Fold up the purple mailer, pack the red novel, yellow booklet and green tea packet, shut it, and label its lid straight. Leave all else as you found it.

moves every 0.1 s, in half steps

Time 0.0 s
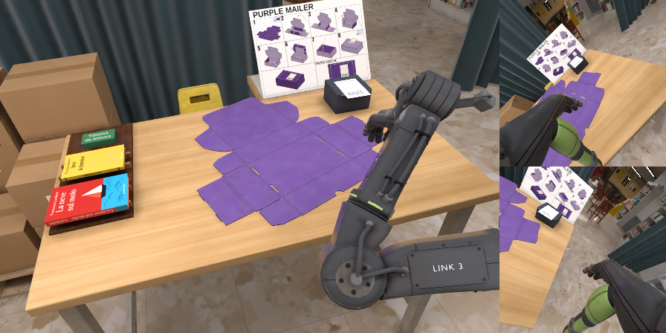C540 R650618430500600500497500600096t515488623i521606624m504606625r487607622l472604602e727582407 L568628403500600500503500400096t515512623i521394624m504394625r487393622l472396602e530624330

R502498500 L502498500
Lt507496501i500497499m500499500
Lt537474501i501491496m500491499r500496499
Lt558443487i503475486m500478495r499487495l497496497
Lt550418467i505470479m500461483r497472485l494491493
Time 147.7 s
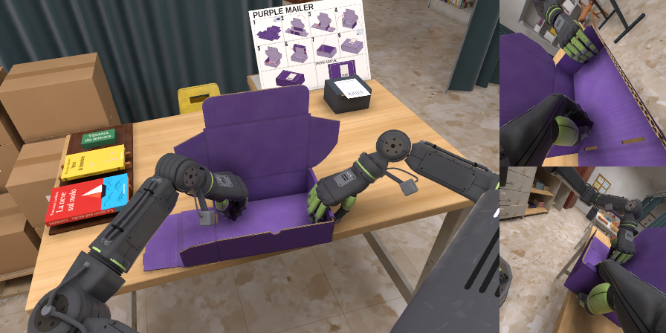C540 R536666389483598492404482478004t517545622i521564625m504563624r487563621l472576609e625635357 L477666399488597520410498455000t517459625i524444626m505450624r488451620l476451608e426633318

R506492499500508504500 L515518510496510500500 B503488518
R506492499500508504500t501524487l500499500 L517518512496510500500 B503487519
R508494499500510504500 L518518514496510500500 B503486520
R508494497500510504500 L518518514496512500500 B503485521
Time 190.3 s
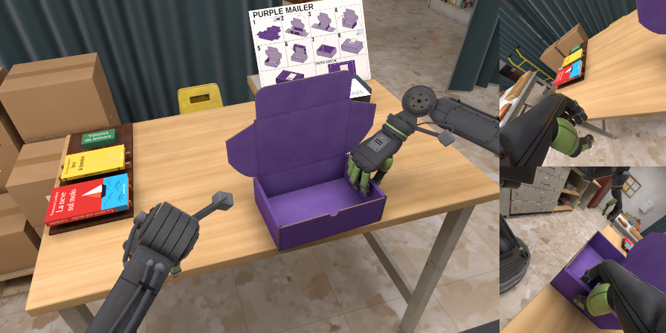C540 R563658408497600499410496457003t517537624i524557625m503554625r487552621l472552609e642627380 L452646351500600500565500424028t515475624i521432625m504432626r488431622l473429609e438625268

R568498539
R551498529
R528498513
hold
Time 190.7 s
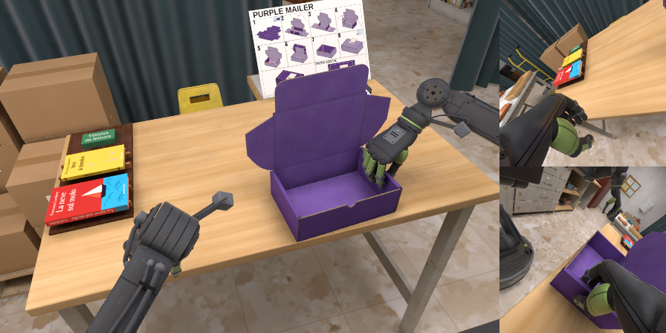C540 R572658414497600499410497457003t517537624i524557625m503554625r487552621l472552609e646627379 L452646351500600500565500424028t515475624i521432625m504432626r488431622l473429609e438625268

Rt501530485r501495498
hold
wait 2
Lt500507501i501490501m500496500r500499500
Lt498527501i501469498m500485500r500488501l499495500
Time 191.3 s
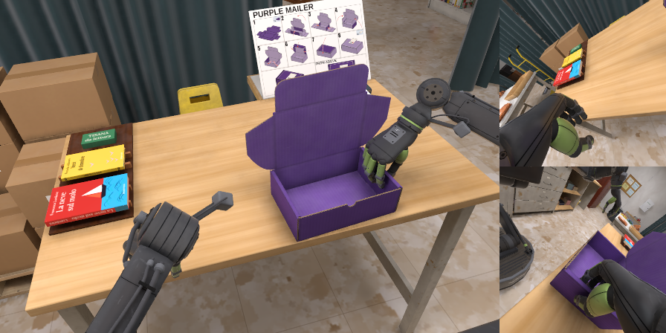C540 R572658414497600499410497457003t516537624i524556625m503554625r488552621l472552609e646627379 L452646351500600500565500424036t515478625i521426626m504429626r488431622l473429609e438625268

Lt498543494i500452489m500460494r500473499l498482499
Lt500550483i499456485m500447485r500454491l496461488
Lt501535483i500469484m500460486r500452482l497455477
Lt500520486r500466484l498470481
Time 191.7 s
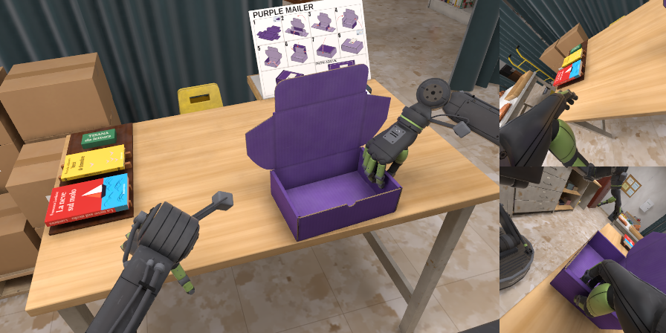C540 R572658414497600499410497457003t516537624i524556625m503554625r488552621l472552609e646627379 L452646352500600500565500424096t515531611i521374610m504376613r487379611l469384594e438625268

Lt501508493m500491494l502488489
Ll501494493
Lt501501499
B501504497
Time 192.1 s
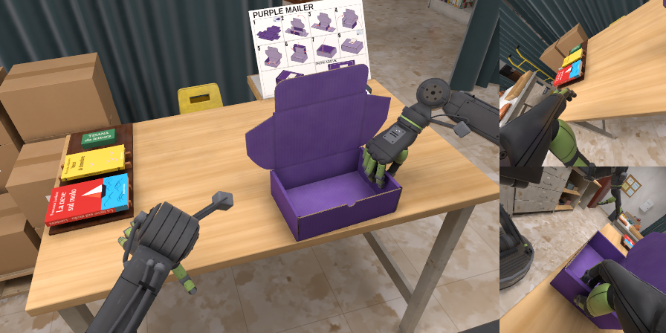C540 R572658414497600499410497457003t516537624i524556625m503554625r488552621l472552609e646627379 L452646352500600500565500424096t515537606i521371607m504370608r487369605l469375584e438625268

Rt501530486i496481491 L502496498 B502512492
B504522486
B506531481
R494498497500498500500i491480490m501493497 B508539476
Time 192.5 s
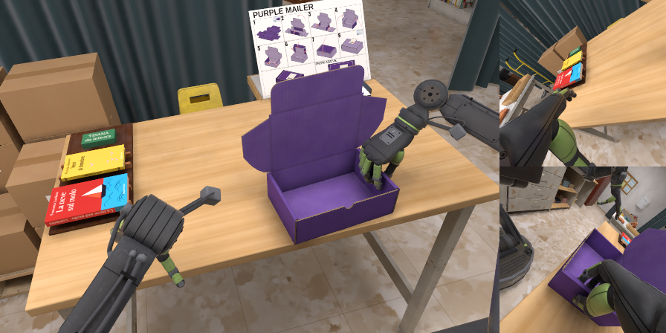C540 R568658413497600499408497461003t518536624i528554625m504553624r488552622l472552609e641627375 L446646356499600500562501421096t515537606i521371607m504370608r487369605l469375583e430625272

B510545471
Rr501494497 B511551466
Ri496481491 B512556463
B514561461
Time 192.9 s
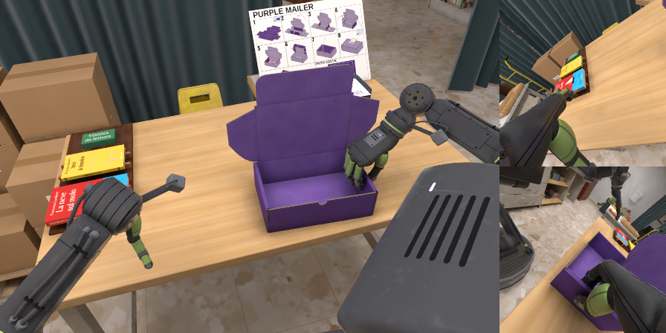C540 R558658412496600499405496470003t516537624i519556625m504554625r488551621l472552609e628627367 L431646368500600500553500415096t515537606i521371607m504370608r487369605l469375583e408625286

Ri499483492r501495498 B515563460
Ri503485494r500497498 B515566457
Ri502483493r500499499 B515566457
Rt500530486i499481492r500498499 B515566457
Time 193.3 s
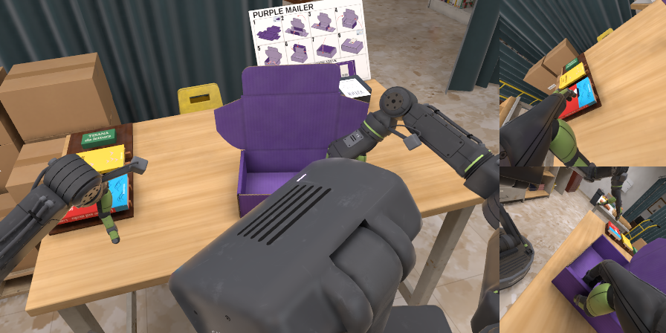C540 R546658413496600500402496482003t517537624i521557625m504554625r488550620l472552609e610627360 L414646385500600500542500409096t515537606i521371607m504370608r487369605l469375583e381625306

B514564459
B513560461
B512556464
B511551466
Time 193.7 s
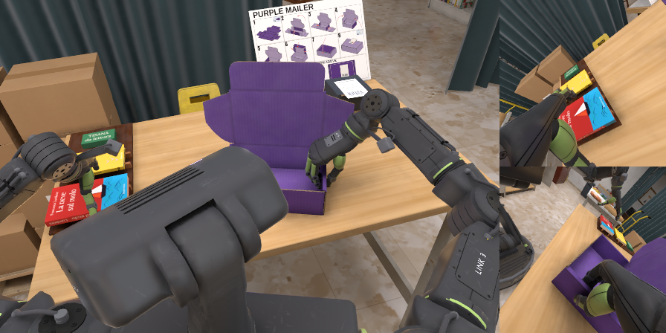C540 R535658414496600500400496494003t517537624i520557625m504554625r488550621l472552609e593627354 L401646403500600500532500405096t515537606i521371607m504370608r487369605l469375583e359625329

B510545471
B508538476
Rt499530486 B506530481
B504521486
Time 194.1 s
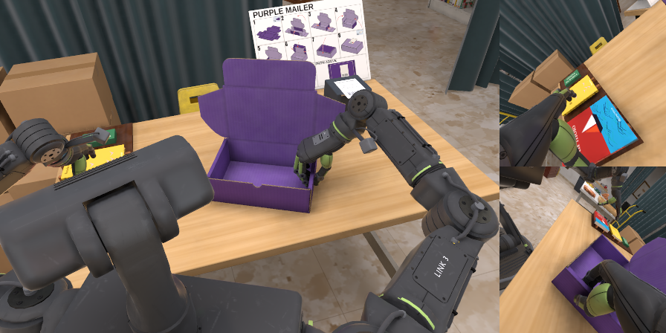C540 R529658416497600500400497501003t517537624i520557625m504554625r488550621l472552609e581627352 L395646414500600500525500403096t515537606i521371607m504370608r487369605l469375583e346625344

B503512491
hold
hold
hold
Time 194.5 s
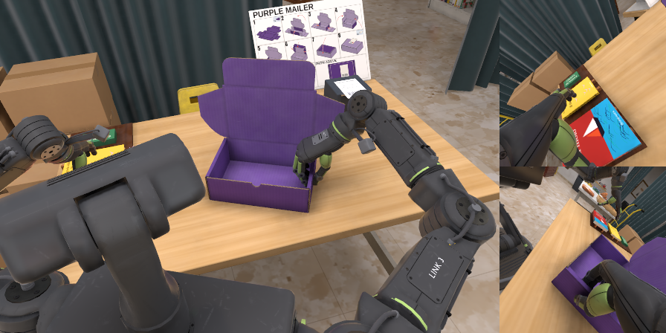C540 R529658416496600500400496502003t516537624i520557625m504554625r488550621l472552609e579627351 L395646415500600500524500403096t515537606i521371607m504370608r487369605l469375583e344625348

hold
hold
hold
hold
Rt498530486
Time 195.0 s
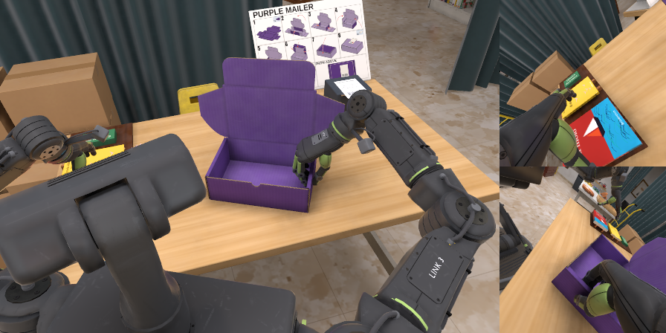C540 R529658416496600500400496502003t516537624i520557625m504554625r488550621l472552609e579627352 L394646415500600500524500403096t515537606i521371607m504370608r487369605l469375583e344625347

hold
hold
Rt498520492i500487495m501495497r500498499 L486526501t500497502r500504503l501503504e492510483
Rt499505498i500497499m500499499r500499500 L472554505500498500500t500495504i500502502m500502501
Rt500499500i500502500m500501500r500502500l500502500 L478564502t500497503i500504503m500504503
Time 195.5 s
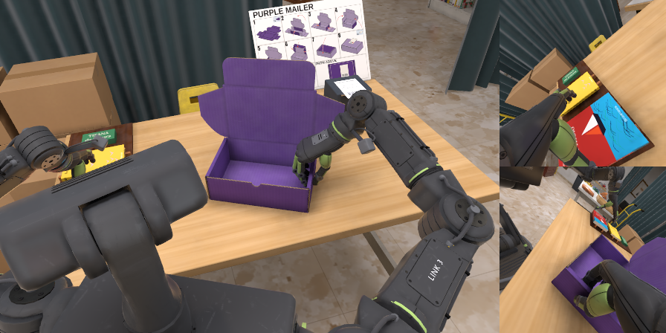C540 R529658416496600500400496502005t516536624i520557626m504554625r487551621l472552609e579628352 L390654416500600500525500403096t515533609i521372608m504371609r487373607l470378587e343626344

Rt500497500i500504500m500504500r500504500l500504500 L494556501t500496503i500503502m500502501
Rt500494500i500506500m500508500r500511501l500508500 L502550498t500500501i500502502m500502502
R502494498t499485500i500513500m500519501r500519501l500517500 L502536498t500497502i500502501m500501500
R502472498t499488500m500514501l500514500 L502518498t500501500i500500501m500501502
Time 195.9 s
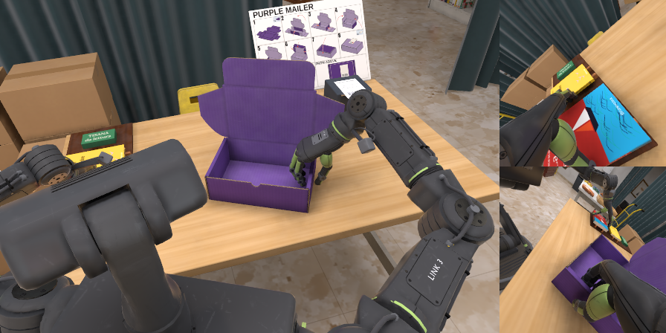C540 R529657416496600500400496502027t516526624i520568626m504568626r487566622l472565609e579628352 L390664416500600500525500403096t515532610i521375611m504374611r487373608l470378587e341625340

R502446498t499493500i501507500m500507500 Lt500496502i500501501m500500501r500502502l501502502
R500434498l501506500 Li500501501r500505504l501504504
R502440498r500501500 Lt500501500i500499500r500499500l500499499
R502462498l500503500 Lt500502499i500499499r500498498
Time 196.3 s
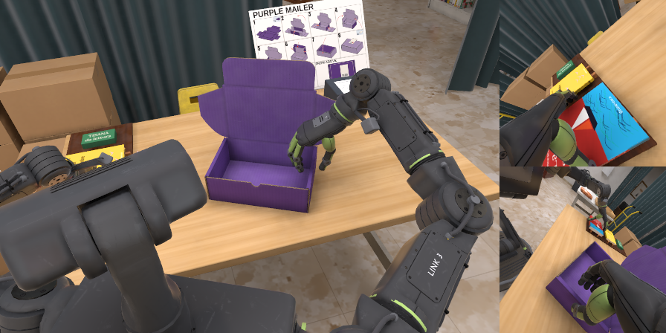C540 R529645416496600501400496502035t515522624i521572626m504571625r487571622l473574609e577622353 L390664416500600500525500403096t515531611i521374611m504373612r487375610l471379588e341625340

hold
Lr500499499
hold
R502498498 Lt500497503i500504504m500505504r500504504l501505505
Lt500495504r500505504
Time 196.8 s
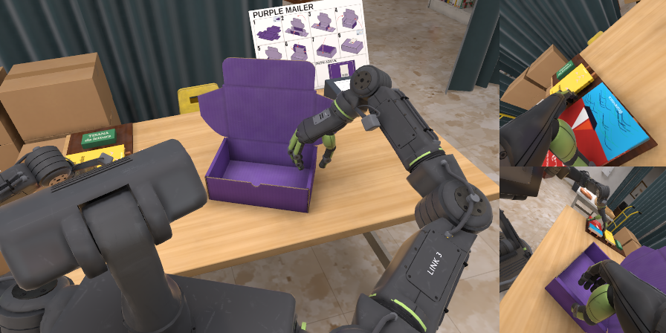C540 R529644417496600500400496502035t515522624i521572626m504571625r487571622l472574609e577621354 L390664416500600500525500403096t515531611i521376612m504376614r487375610l471380590e341625340

Li500505504m500505504r500505504l501504504
Lt500501499i500506505m500505504r500506504l501503503
Li500506504m500505504r500505504l500503503
Li500507504m500505503r500505504l500504504
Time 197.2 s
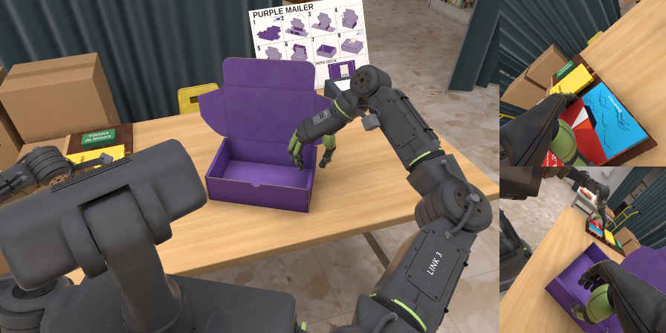C540 R529644417496600500400496502035t515522624i521572626m504571625r487571622l472574609e577621354 L390664416500600500525500403096t515531611i521383618m504382619r487382615l472385594e341625340

Li500507504m500506503r500505503l500505504
Lt500501499m500505503r500506503l500505504
L502498498i500499499m500505503r500506503l500505503
Lm500504503r500504503l500505503
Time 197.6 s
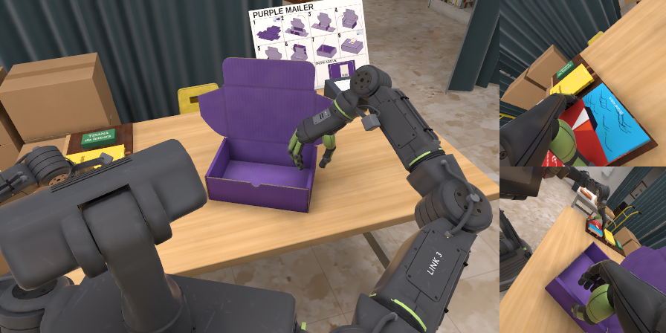C540 R529644417496600500400496502035t515522624i521572626m504571625r487571622l472574609e577621354 L390664416500600500525500403096t515533610i521386619m504389623r488389619l472391599e341625340

Lm500505503r500504502l500505504
Lm500505502r500504502l500505504
Lm500501500r500505502
Lt500494504i500503501m500502500r500501501l500499500
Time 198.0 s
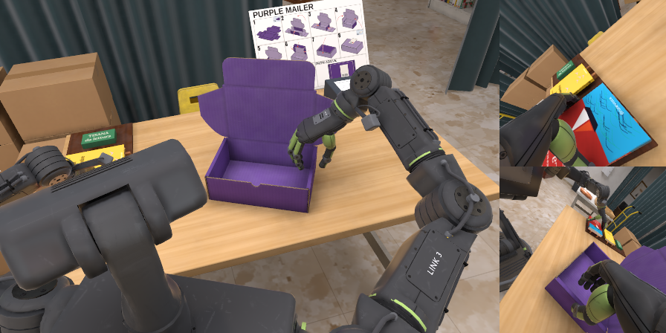C540 R529644417496600500400496502035t515522624i521572626m504571625r487571622l472574609e577621354 L390664416500600500525500403096t515533610i521384618m504392624r488393621l472396602e341625340

Lm500501500l500499499
Lm500502500r500501500l500499500
R504498496500504500500 L500494498i500502501m500504501r500503501l500502501
R518492484500530502500 L500472498
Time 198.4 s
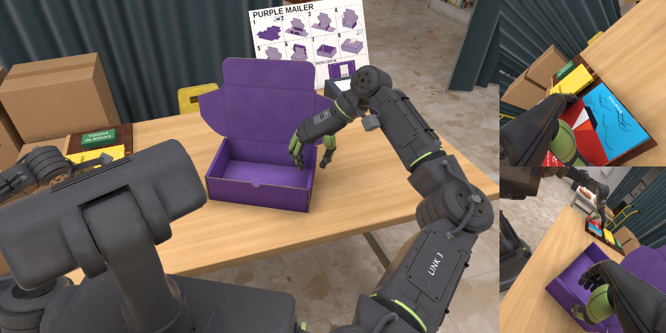C540 R529644416496600500400496505035t515522624i521572626m504571625r487571622l472574609e577621353 L390663416499600500525500403096t516527614i521388619m504392624r487392621l472396602e341625340

R535486472500558504500e569500426 L504444502500502500500t498498502i500503502m500506502l500501500
R544484463502572504500 L528420513500512500500t499497502i500503502m500506501l500497498
R544484463502572504500 L551410529500524500500t500492504i500505503
R545490467502572504500 L574424536500532500500t501490504i500505503m500504500
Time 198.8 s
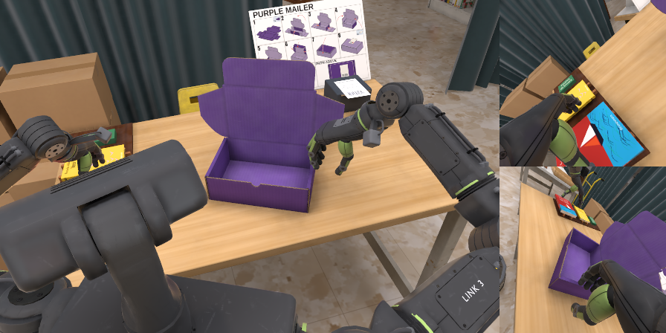C540 R538641409495600504416494554035t515522624i521572626m504571625r487571622l472574609e591621337 L397647421500600500513500401096t515521617i521392622m504398626r488394622l472394601e345627349

R545496471503568506500 L586448535500534500500t501501500i500500501m500504500r500504500l500502502
R530498481502542504500 L558474520500522500500t500500501i500501502m500504500l500503502
Lt500500501i500503502m500504500r500504499l500503502
Li500505502m500504500r500504499l500502501
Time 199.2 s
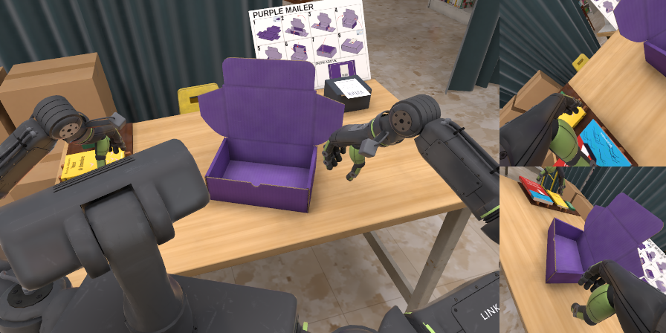C540 R544641406495600507433491573035t515522624i521572626m504571625r487571622l472574609e597621325 L407642425500600500500500400096t515519619i521395624m504403626r488399622l472397603e352629362

R498498498500500500500 L498498498500500500500i500505502m500504500r500504500
Li500505501m500504500r500506500
R502498498 Lt500501499m500505500r500506500
Lt500506497m500505500r500505500
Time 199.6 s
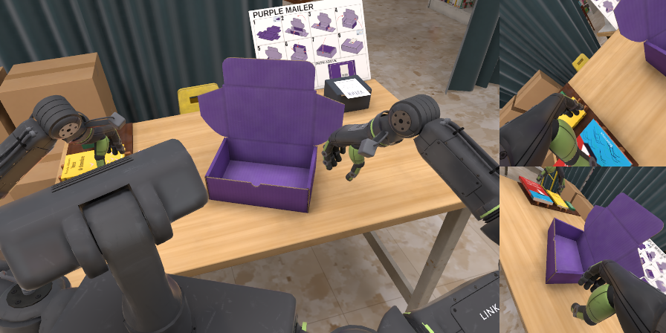C540 R544641406495600507433491574035t515522624i521572626m504571625r487571622l472574609e597621325 L407642425500600500500500400096t515520619i521404627m504409626r488406621l472398603e352629362

Lt500510494m500505500r500505500
Lt500509494i500496498m500505500r500505500l500496498
Lm500505500r500505500
Li500491498m500505500r500505500
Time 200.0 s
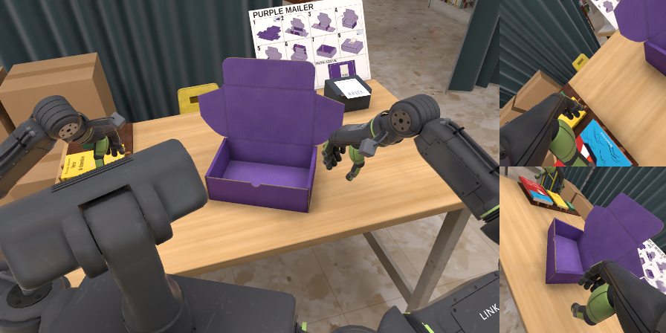C540 R543641406495600507433491573035t515522624i521572626m504571625r487571622l472574609e597621325 L407642425500600500500500400096t515530613i521405627m504415626r488412621l472394601e352629362

Lm500505500r500505500
Lt500501500m500505500r500505500
Lm500505500r500505500
Lm500505499r500505500
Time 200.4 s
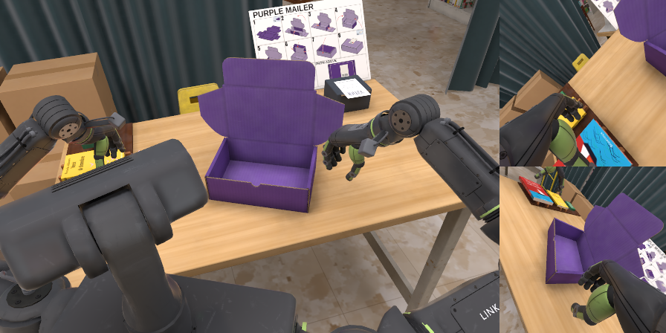C540 R543641406495600507433491573035t515522624i521572626m504571625r487571622l472574609e597621325 L407642425500600500500500400096t515530613i521398625m504421626r488419621l472394601e352629362

Lm500505499r500505500
Lm500505500r500505500
Lm500504500r500505500
Lm500504500r500505500
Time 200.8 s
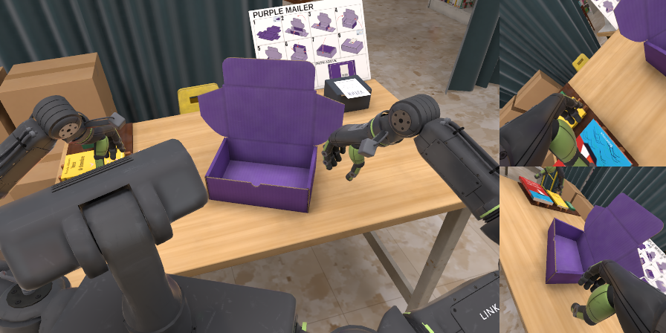C540 R543641406495600507433491573035t515522624i521572626m504571625r487571622l472574609e597621325 L407642425500600500500500400096t515531613i521398625m504427625r488425621l472394601e352629362

Lm500505500r500505500
Lr500505500
Lm500504500r500505500
Lm500505500r500505500
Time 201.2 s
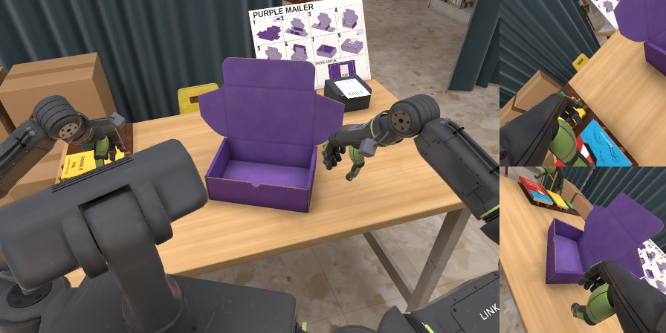C540 R543641406495600507433491573035t515522624i521572626m504571625r487571622l472574609e597621325 L407642425500600500500500400096t515531613i521398625m504433625r488431621l472394601e352629362

Lr500505500
Lm500504500r500505500
Lm500505500r500505500
Lr500505500
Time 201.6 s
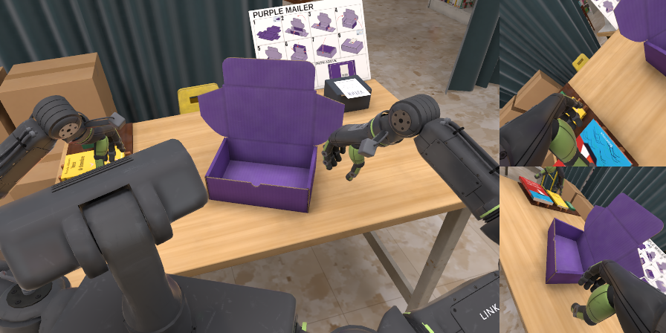C540 R543641406495600507433491573035t515522624i521572626m504571625r487571622l472574609e597621325 L407642425500600500500500400096t515531613i521398625m504439625r488438621l472394601e352629362

Lm500505500r500505500
Lm500505500r500505500
Lm500505500r500505500
Lm500505500r500505500
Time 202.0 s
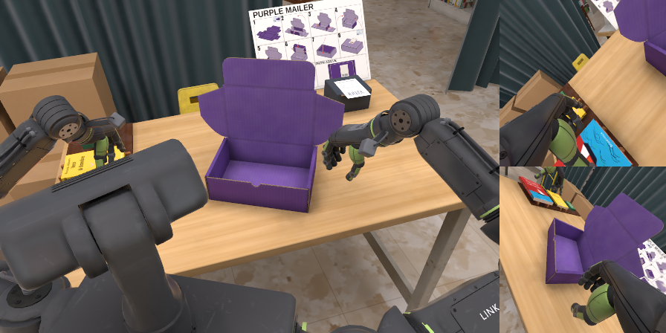C540 R543641406495600507433491573035t515522624i521572626m504571625r487571622l472574609e597621325 L407642425500600500500500400094t515531613i521398625m504444625r488444622l472394601e352629362

Lm500505500r500505500
Lt500498501i501500500m499500500r499496501l500502501
Lt500489505i500505501m500502498r500480500
Lt500495503i500503500m500502500r499496500l500504502
